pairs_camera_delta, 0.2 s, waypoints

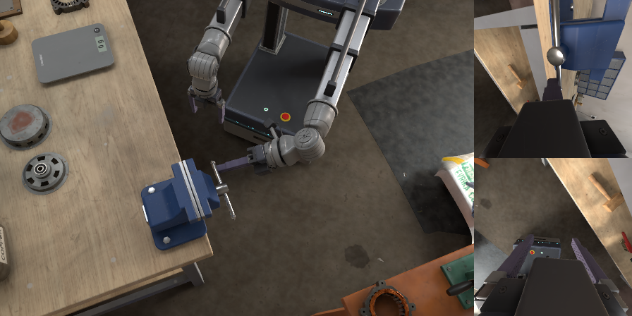R -90 -135 1205, -2 41 91, -91 -39 15, 80. L -45 29 991, -89 25 37, -42 -21 -88, 0. Camera 1834, 2 -41 -91

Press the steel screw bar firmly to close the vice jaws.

R: position x=+0 y=-1 z=+0 rotation rx=-0.1 ry=+0.0 rz=+0.0 | L: position x=+0 y=-1 z=+0 rotation rx=-0.1 ry=-0.3 rz=+0.3
